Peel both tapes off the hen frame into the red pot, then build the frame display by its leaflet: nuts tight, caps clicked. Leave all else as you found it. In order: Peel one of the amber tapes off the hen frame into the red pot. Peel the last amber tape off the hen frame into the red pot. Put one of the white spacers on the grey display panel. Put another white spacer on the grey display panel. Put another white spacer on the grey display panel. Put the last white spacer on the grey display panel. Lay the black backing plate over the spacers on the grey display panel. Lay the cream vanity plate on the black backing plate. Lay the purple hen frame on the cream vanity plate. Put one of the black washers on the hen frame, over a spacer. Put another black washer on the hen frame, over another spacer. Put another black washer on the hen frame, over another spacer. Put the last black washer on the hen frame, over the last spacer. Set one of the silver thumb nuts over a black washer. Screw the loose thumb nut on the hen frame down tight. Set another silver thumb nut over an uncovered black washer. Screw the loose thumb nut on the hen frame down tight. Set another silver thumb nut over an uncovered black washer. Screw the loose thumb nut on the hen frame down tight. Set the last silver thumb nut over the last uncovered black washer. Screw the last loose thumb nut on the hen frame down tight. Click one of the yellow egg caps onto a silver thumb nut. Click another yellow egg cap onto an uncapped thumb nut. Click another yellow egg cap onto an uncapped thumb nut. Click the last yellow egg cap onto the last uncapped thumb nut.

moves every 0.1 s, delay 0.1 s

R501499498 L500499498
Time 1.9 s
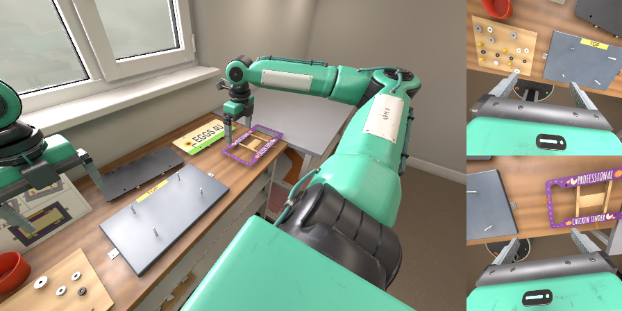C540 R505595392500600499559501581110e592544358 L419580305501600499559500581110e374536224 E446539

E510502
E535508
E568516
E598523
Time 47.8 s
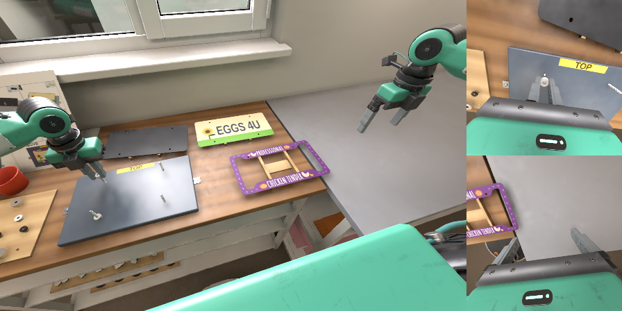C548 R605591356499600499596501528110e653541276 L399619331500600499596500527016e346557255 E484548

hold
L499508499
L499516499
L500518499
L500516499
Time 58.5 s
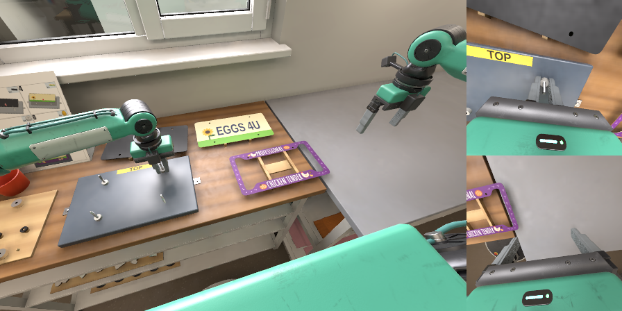C548 R605592356499600499596501528110e653540276 L441629344500600500596500527016e368562287 E484548

hold
L499500499500500500513
hold
hold
hold
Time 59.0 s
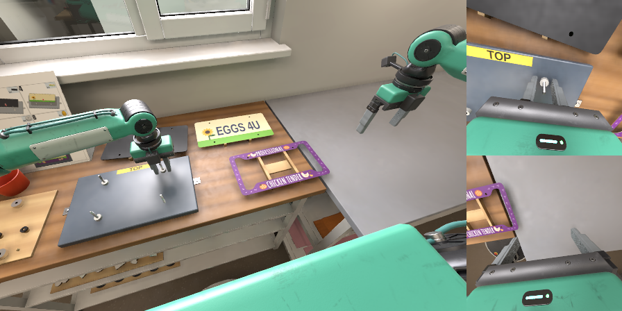C548 R605592356499600499596501528110e653540276 L441629344500600500596500527029e368562287 E484548

L499493499
L499480498
L498468497
L496464496
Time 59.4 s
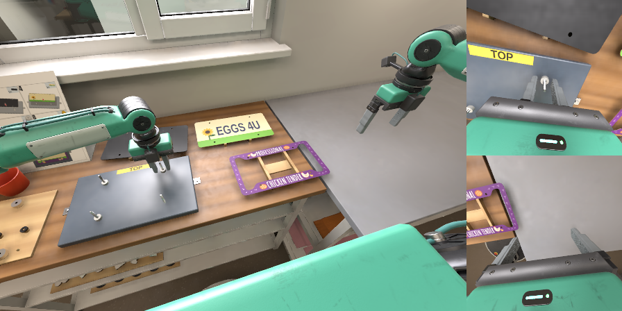C548 R605592356499600499596501528110e653540276 L441623343500600500596500527029e367559286 E484548

L486471490500498500500
L471486482500495500500e478492476
Re500504502 L460495475500494500500e471496467
L455499472500494500500e470499460
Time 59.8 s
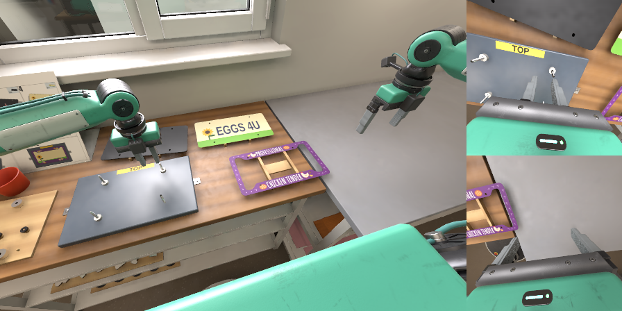C548 R605593356499600499596501528110e653541276 L432615338500600500595500532029e358556276 E484548

L456500472499494500500e471502457
Re500502502 L456499473500494500500e475501457
L455500472500494500500e478501456
L455499472500494500500
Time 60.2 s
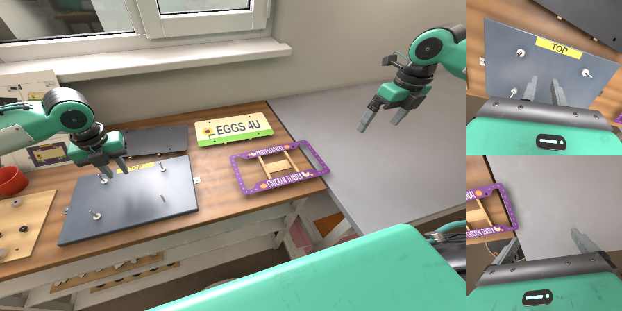C548 R605592356499600499596501528110e653540276 L412614326500600501591500541029e346555256 E484548

L455500472499494500500
L454500472499494500500
L455500472500494500500
L456500472500494500500
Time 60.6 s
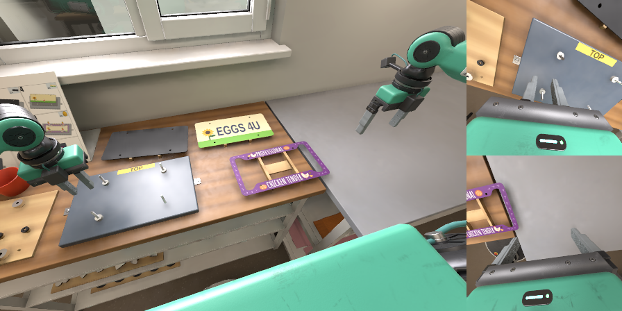C548 R605592356499600499596501528110e653541276 L392614314500600500587500549029e340557234 E484548

L455499472500494500500
L455499472500494500500
L456500472500494500500
L455500471499493501500
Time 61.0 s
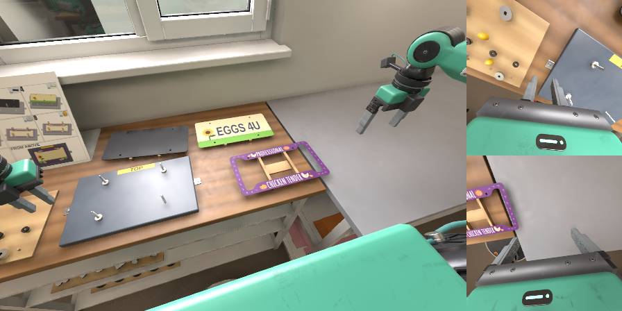C548 R605592356499600499596501528110e653541277 L372614302501600501582499557029e338558213 E484548

L455499472499493501500
L455499472500494500500
L455500472500494500500
L456500472500494500500
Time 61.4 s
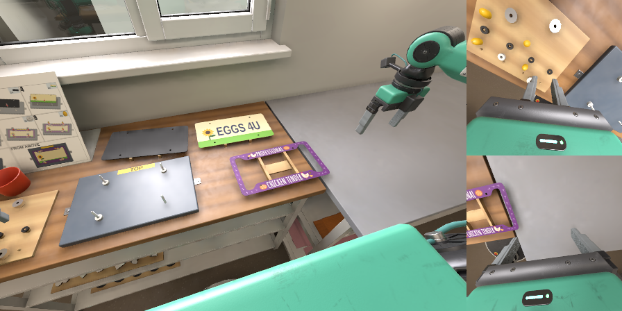C548 R605592356499600499596501528110e653541277 L352614290501600500576499565029e340558196 E484548

L457503473500494500500
L461509476500494501500e506503479
L470515482500495501500e504504486
L484520490e502502494
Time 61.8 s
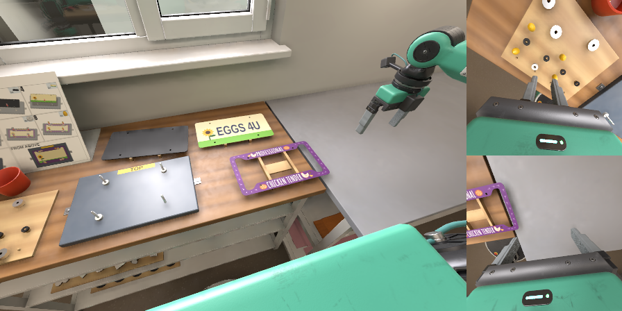C548 R605592356499600499596501528110e653541277 L334616279500600500570500571029e343558186 E484548

L494518496e500500500
L499511498e500500501
L501506499e500500501
Le500500501
